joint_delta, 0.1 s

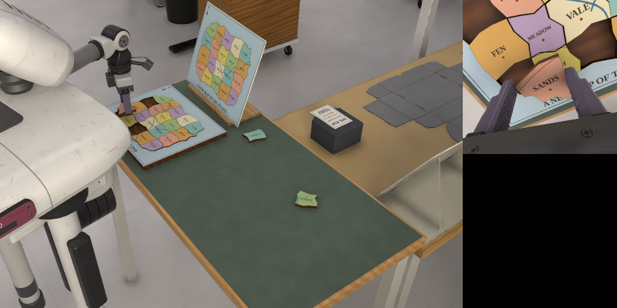R joints -84 96 86 82 84 95 31, 666 399 67, 0 -1 -100, -49 -87 1, 57. Torso joints 575. Base. Camera -172 -760 973, 59 51 -62, 65 -76 -1

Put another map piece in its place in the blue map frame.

R521498507434511496575490 B500500500
